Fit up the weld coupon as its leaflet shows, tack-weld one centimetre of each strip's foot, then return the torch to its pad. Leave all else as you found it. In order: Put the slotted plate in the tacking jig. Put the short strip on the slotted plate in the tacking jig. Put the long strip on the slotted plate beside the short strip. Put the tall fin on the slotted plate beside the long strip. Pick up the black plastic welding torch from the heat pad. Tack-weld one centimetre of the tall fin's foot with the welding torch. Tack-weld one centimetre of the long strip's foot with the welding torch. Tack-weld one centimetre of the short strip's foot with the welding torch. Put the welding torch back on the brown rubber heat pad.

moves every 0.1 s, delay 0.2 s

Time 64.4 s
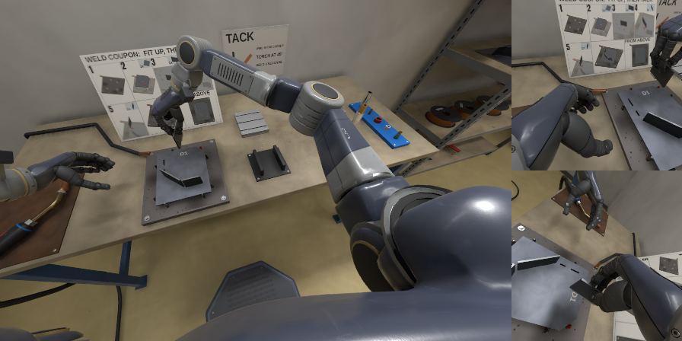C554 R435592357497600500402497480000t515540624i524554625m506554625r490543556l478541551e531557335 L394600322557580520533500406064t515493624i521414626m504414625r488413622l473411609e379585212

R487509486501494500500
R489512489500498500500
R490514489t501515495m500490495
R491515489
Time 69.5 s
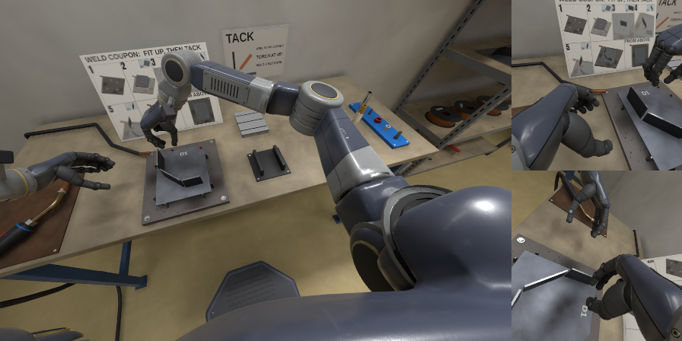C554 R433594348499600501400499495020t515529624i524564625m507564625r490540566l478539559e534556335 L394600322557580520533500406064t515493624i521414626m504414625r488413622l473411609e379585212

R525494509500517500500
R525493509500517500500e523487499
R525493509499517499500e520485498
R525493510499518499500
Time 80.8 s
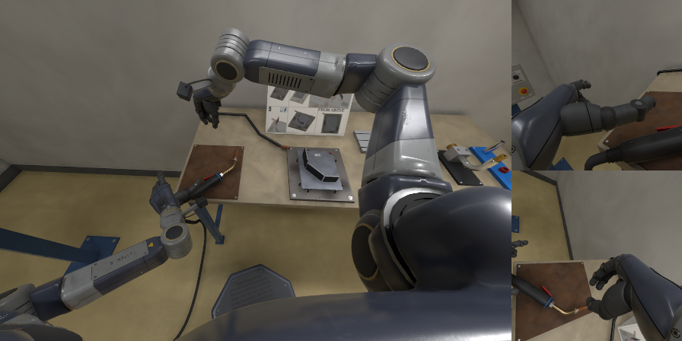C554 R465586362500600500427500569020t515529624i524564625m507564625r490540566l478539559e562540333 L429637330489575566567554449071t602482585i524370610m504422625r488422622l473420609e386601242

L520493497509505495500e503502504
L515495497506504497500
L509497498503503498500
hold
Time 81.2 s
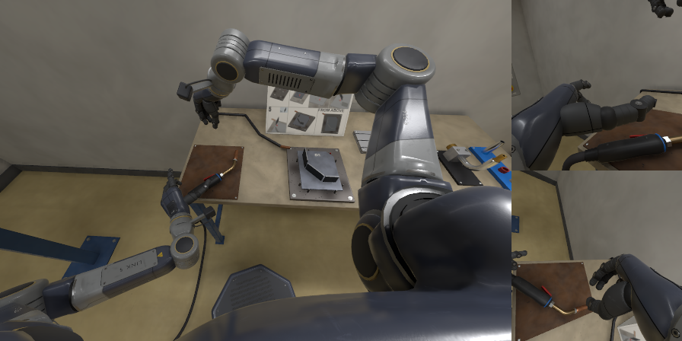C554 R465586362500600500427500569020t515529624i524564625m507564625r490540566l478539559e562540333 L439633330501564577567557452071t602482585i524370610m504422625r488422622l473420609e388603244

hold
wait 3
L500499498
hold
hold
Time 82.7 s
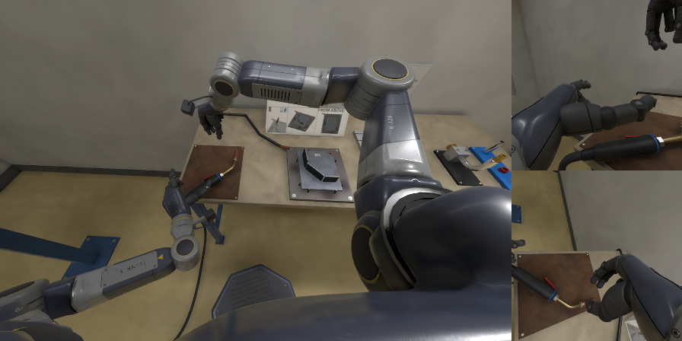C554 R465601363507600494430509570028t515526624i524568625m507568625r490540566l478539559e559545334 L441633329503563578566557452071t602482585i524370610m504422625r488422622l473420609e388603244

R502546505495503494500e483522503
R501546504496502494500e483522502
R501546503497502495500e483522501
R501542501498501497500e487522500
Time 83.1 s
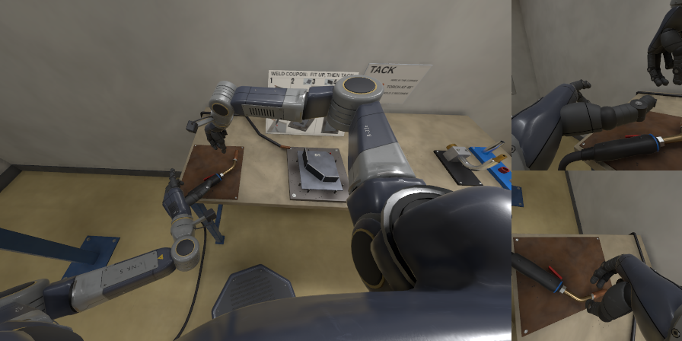C554 R466622366516597485434522572028t515526624i524568625m507568625r490540566l478539559e552554336 L441633329503563578566557452071t602482585i524370610m504422625r488422622l473420609e388603244

R501536501499501499500e491520499
R501528500
R501519499500500500500 L501500499
R501509499
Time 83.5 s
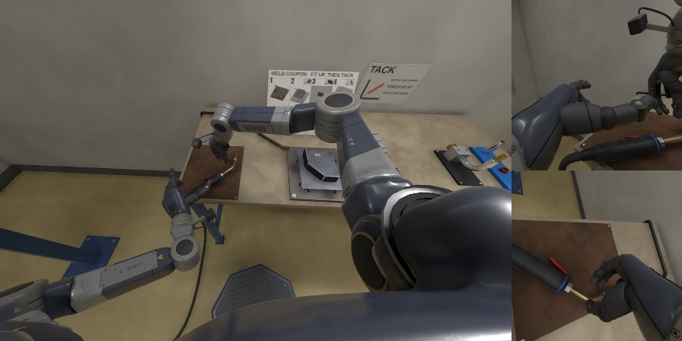C554 R466640367520596481437528572028t515526624i524568625m507568625r490540566l478539559e547563336 L441633329503563578566557452071t602482585i524370610m504422625r488422622l473420609e388603244

hold
hold
hold
R502506498
R504514497501501501500
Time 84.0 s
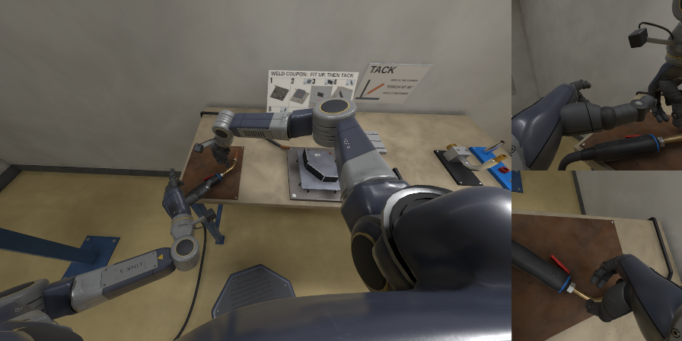C554 R466644367520596481437528572028t515526624i524568625m507568625r490540566l478539559e546566336 L441633329503563578566557452071t602482585i524370610m504422625r488422622l473420609e388602244

R505519497501501502500
R504519497501501502500
R504517497e502508498
R504515497501500501500e501505499
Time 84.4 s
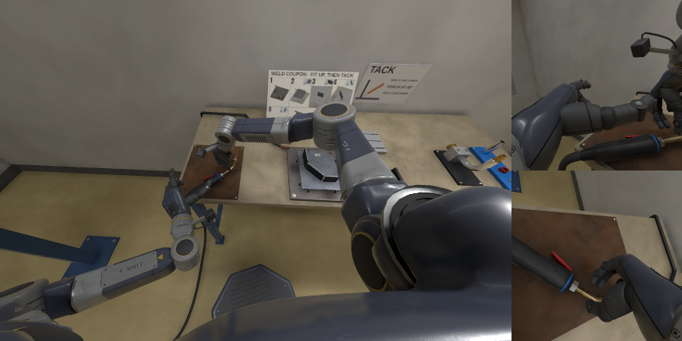C554 R467649366519596482437526573028t515526624i524568625m507568625r490540566l478539559e547569335 L441633329503563578566557452071t602482585i524370610m504422625r488422622l473420609e388602244

R502509498
hold
R501499499
hold
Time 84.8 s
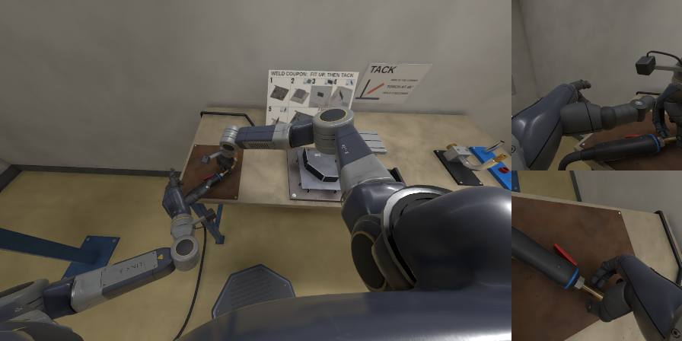C554 R468655365517597483437525573028t515526624i524568625m507568625r490540566l478539559e548572335 L441632329503563578566557452071t602482585i524370610m504422625r488422622l473420609e388602244

Rt500505500i500496500m500496500
Ri500495500m500495500
Rt500505500i500495500m500495500
Rt500504500i500495500m500495500
Rt500504500i500495500m500495500
Rt500504500i500495500m500495500
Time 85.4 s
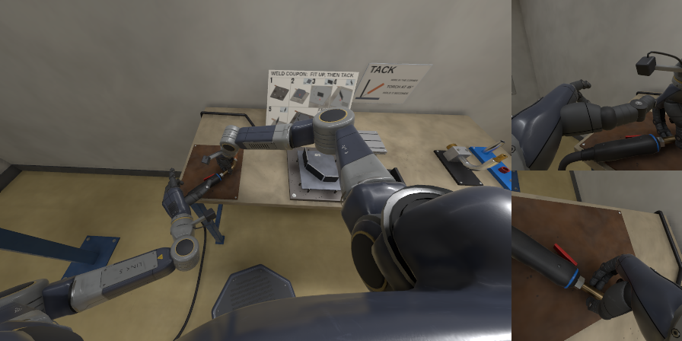C554 R469655365517597483437525573019t515530624i524564625m507564625r490540566l478539559e548572335 L441632329503563578566557452071t602482585i524370610m504422625r488422622l473420609e388602244

Rt500504500i500495500m500494500
Rt500501499i500499499m499498499
Rt501514495i499494497m499493496r500500499l501501499
Rt503527489i498488495m499488493r500500497l501501498
Rt504534484i497484493m499484491l501500497
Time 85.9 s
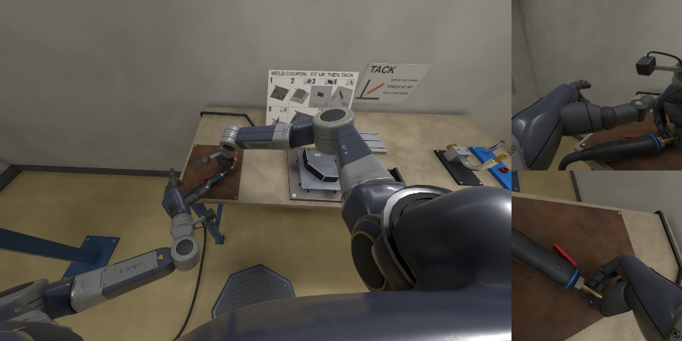C554 R468655365517597483437525573012t515532625i524559626m507559626r490540566l478539559e548572335 L441632329503563578566557452071t602482585i524370610m504422625r488422622l473420609e388602244

Rr500500497l501500497
R500498499501500500500i496484493m498483491r500500497
R500493499504500499500r500500497l500500498
R501488499507500497500r500500497l500500498
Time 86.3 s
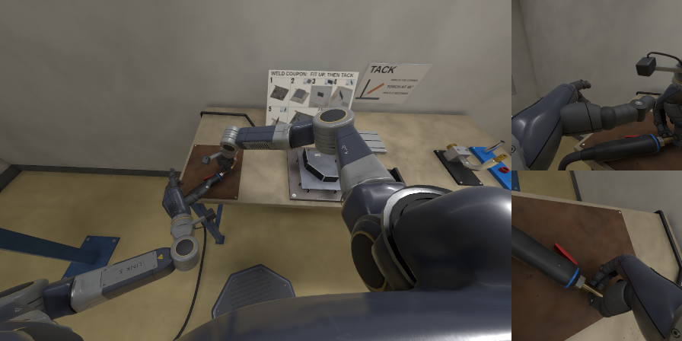C554 R469656365518597483437525573007t515536623i524558625m507558625r490540563l479539556e548572335 L441632329503563578566557452071t602482585i524370610m504422625r488422622l473420609e388602244

R502484500509500495500
R503481500511500494500r500501497l500501498
R503480499512500493500
R502479499513500493500e488481502
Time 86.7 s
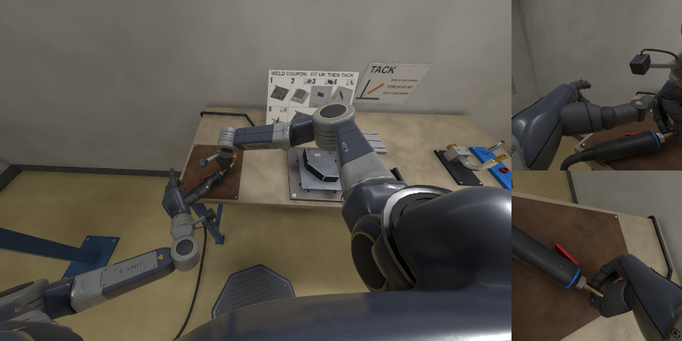C554 R468652365521597491437521575007t514536623i521558625m502558625r490540560l479539554e547568336 L441632329503563578566557452071t602482585i524370610m504422625r488422622l473420609e388602245

R500479499513499494500t505530486r500501498l500501499e487481501 Le500499501
R499479498513498494500 L501500500
R498480496512498494500i499486494m502497499l500501499 L504504507
R498481496512499494500r499501499l500501499 L507510515
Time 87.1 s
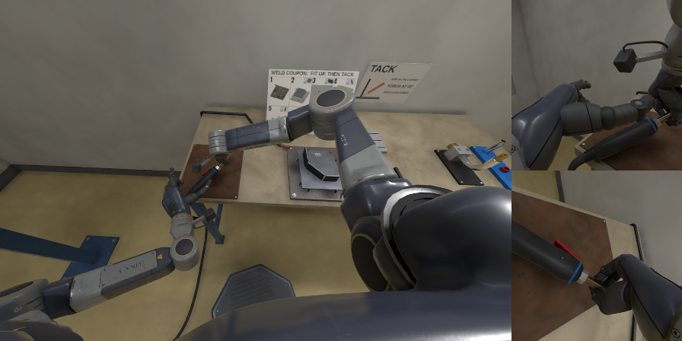C555 R469643365530595509438512577000t515548619i521555623m503548620r490541557l479540552e543560336 L441632329503563578566557452071t602482585i524370610m504422625r488422622l473420609e388602244

R497480495512498494500i499485494m501496499 L509514522500501500500
R497481494511498494500t503519490m500494497 L510516526
R497483495509498496500 L508514522
R498487497507498497500t502520489i495485494m500493496e490491498 L506509515
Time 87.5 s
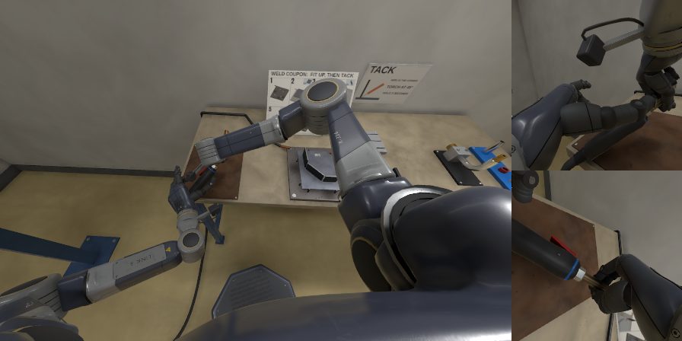C554 R468635364538588527436504577000t517549619i523555624m505548621r490542556l478542551e537555336 L443637336503563578566557451071t602482585i524370610m504422625r488422622l473420609e392606248

R500492499m500493497 L504504507
hold
Ri498483493
hold
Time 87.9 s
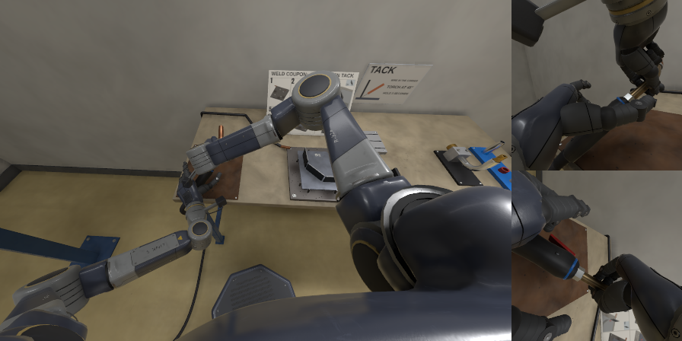C554 R466630363542583537434499575000t516549620i522555625m505547621r490543556l478542551e533552335 L446642343504563578566557451071t602482585i524370610m504422625r488422622l473420609e397609251

Rt502521489m499493496
Rm499492496
Rt502522488i494486494 L501499499
Rt503522488m500493496r500501500
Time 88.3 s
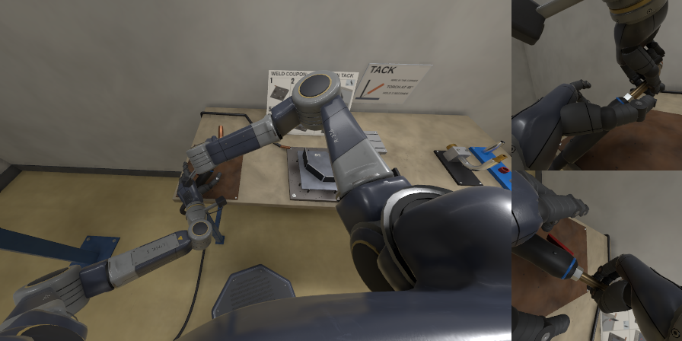C555 R466630363542583537434500575000t517549620i526553624m505546621r490543556l478542551e533552335 L445642343504563578566557451071t602482585i524370610m504422625r488422622l473420609e396609251

Ri495484493m499492495
Ri496482492 L500504501500501499500
L498511505499502497500
Rt502522488i491486494 L497517509497502496500
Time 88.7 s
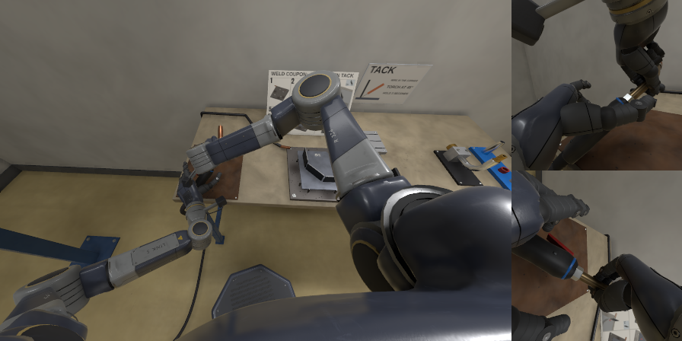C554 R466630363542583537434500575000t517549620i525554625m506546621r490543556l478542551e533552335 L446641343504563578566557451071t602482585i524370610m504422625r488422622l473420609e396609251

L497521511496501495500e502500506
L498521512497501495500
Rt504522487i495483492 L500516512
L502513511499501499500
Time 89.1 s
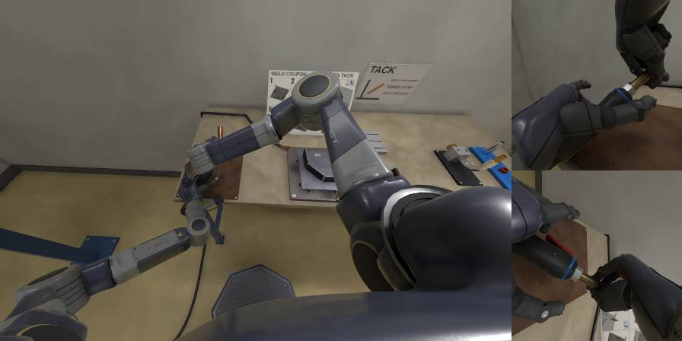C554 R466630363542583537434500575000t517550620i525554625m506545621r490543556l478542551e533552335 L444649347509565575568551447071t602482585i524370610m504422625r488422622l473420609e397609252

L503511510
L502507507
hold
hold
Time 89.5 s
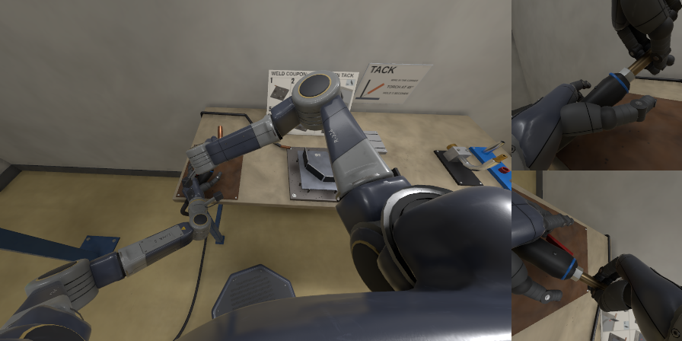C555 R466630363542583537434500575000t517550620i524554625m505545621r490543556l478542551e533552335 L445656353512566574569548446071t602482585i524370610m504422625r488422622l473420609e399610255

L501499499
hold
Lm500508501r499509500l503511500
Lm500512498r499514497
Rt505522487 Lm500514496r499514497l503511500
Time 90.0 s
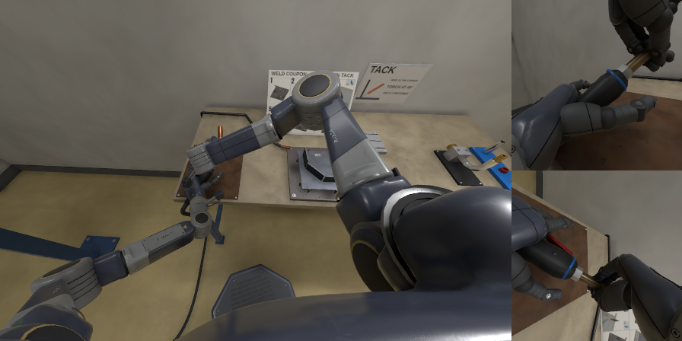C554 R466630363542583537434500575000t517550620i524554625m505545621r490543556l478542551e533552335 L445656354512566574569548446071t602482585i524370610m504422625r488422622l473420609e400610255

Lm501514495r500513496l504511499
Lm501513494r501513495l504511498
Lm501512494r502512494l505511498
Lm500512493r502512494l505511497
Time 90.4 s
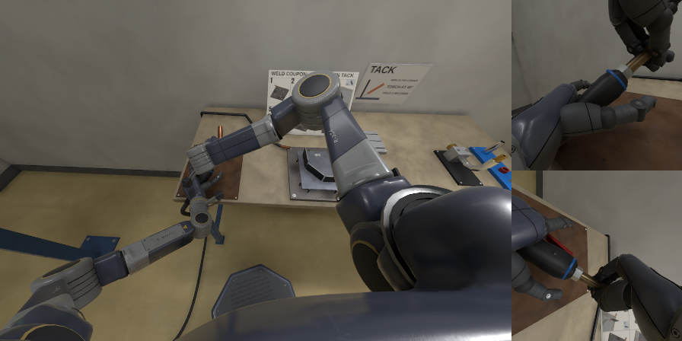C555 R466630363542583537434500575000t517550620i524554625m505545621r490543556l478542551e533552335 L445656354512566574569548446062t602482585i524370610m505440621r487440618l474436610e400610255

Lm500511492r502511493l506510496
Rt506523487 Lm500511492r501511492l506510496
Lm500510491r501510492l506510495
Lm500509491r501509491l505510495
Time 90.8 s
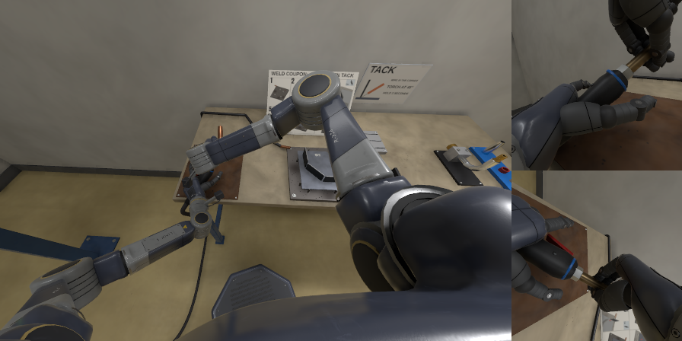C554 R466630363542583537434500575000t517550620i524554625m505545621r490543556l478542551e533552335 L445656354512566574569548446055t602482585i524370610m505455612r489455610l475447607e400610255

Lm500509490r501509491l505510495
Lm500508490r501508490l505510494
Rt507523486 Lm500507490r501507490l505509494
Lm500506490r501507490l505509494
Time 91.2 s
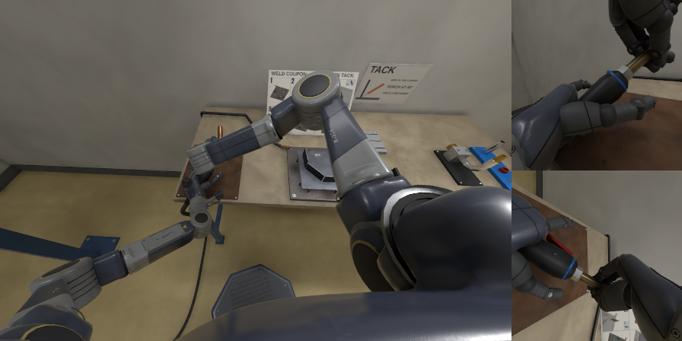C554 R466630363542583537434500575000t517550620i524554625m505546621r490543556l478542551e533552335 L444656354512566574568549446049t602482585i524370610m505467600r490466599l476453605e400610255

Lt499500501m500504491r501506490l505509494
Lt500499499m501502493r501505490l505509493
Lt501503498m501500495r501502492l506507493
Lt502504498m500499496r500500494l507505493
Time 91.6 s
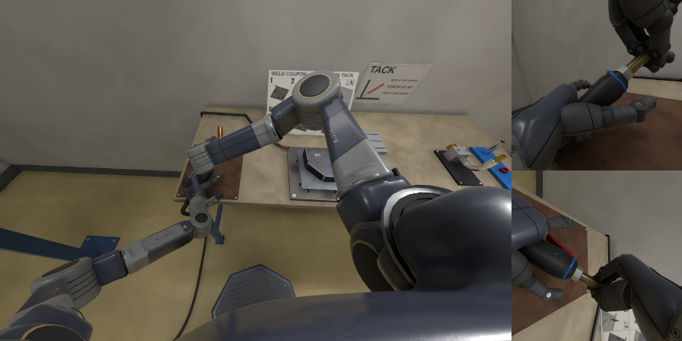C554 R466630363542583537434500575000t517550620i524554625m505546621r490543556l478542551e533552335 L445656354512566574568548445046t602482585i524370610m505474588r492475586l479462599e400610255

Ri496483493 Lm500499496r500499495
Lt501503499m500499496r499499496l505502497
Rt507523486 Lm500498496r500498496
Lt500502500m500498497r500498496
Lm500498496r500498497
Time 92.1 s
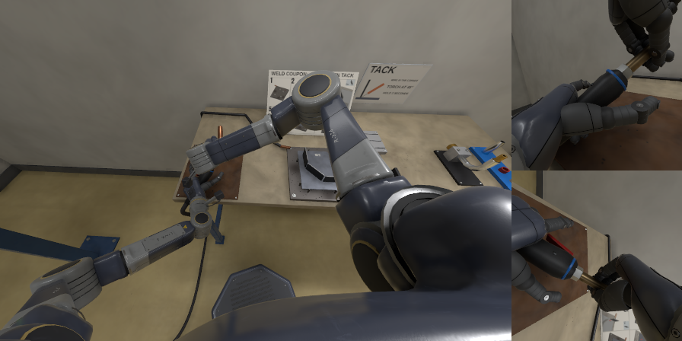C555 R466630363542583537434500575000t518550620i525554626m506546621r490543556l478542551e533552335 L445656353512566574569548446050t604486583i524370610m506472581r492475575l482468593e400610255

Lt500501500m500498496r499498496
Lm500498496
Lm500498496r498499496
Lm500498496r499498496l504500497
Lt498490504m500498496r499499495l505502495
Lt492474509m500498496l505502494
Lt491474508m500498495r500499496l506503493
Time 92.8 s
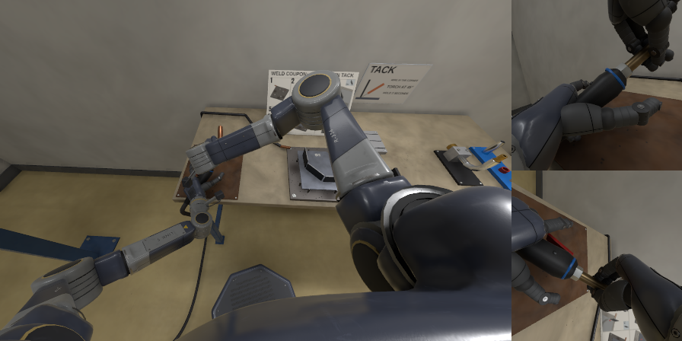C555 R466630363542583537434500575000t518550620i525554626m506545621r490543556l478542551e533552335 L445657354512566574569548446054t604488583i524370610m506469574r491473571l483469592e400610255

Lt488471505l506503493
Rt508523486 Lt486472502l506503493
Lt485474501l505502494
Lt484476501l504500496
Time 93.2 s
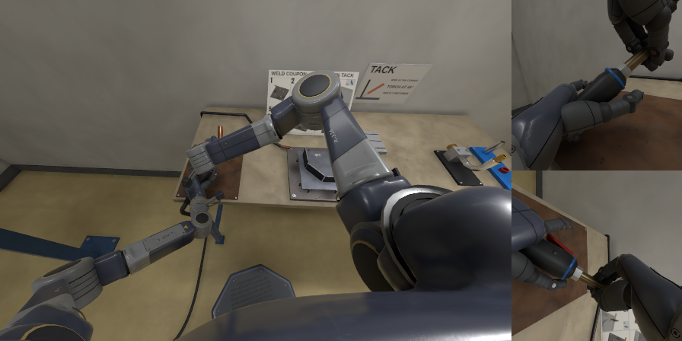C555 R466630363542583537434500575000t518550620i525554626m506545621r490543556l478542551e533552335 L445657354512566574569548446027t595461592i524370610m506468573r491472570l484471588e400611255

Lt484476499l503499497
Lt484476497m500500495l502498499
R503499498
hold
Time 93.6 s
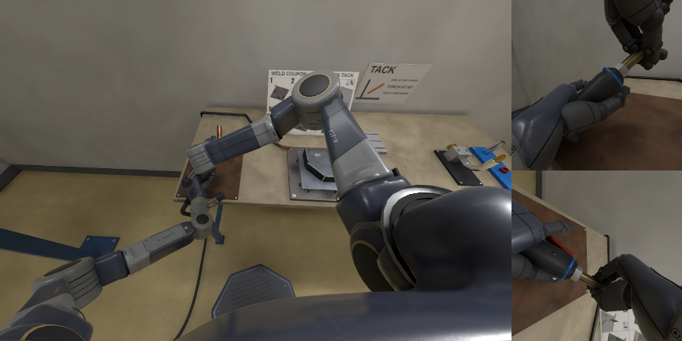C555 R466630363542583537434500575000t518550620i525555626m506546621r490543556l478542551e532552334 L446657353513566574567549445011t585444594i524370610m505467574r491471571l484472585e400610255

Lt492490498l503502495
Lt492491498
R501498499500500500500 Lt491491497
Lt490488497l502500497
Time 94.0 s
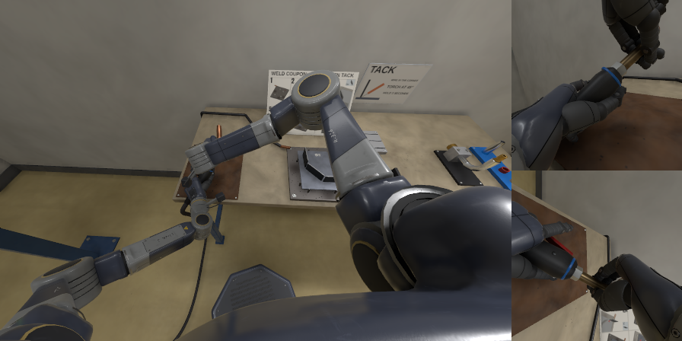C555 R466630363542583538434500575000t518550620i525555626m506546621r490543556l478542551e532552335 L446657353513566574566550444007t581441596i524370610m505467573r491471571l482471585e400610255

Lt490487497
Lt490486497l502500498
R501498499500500500500
hold
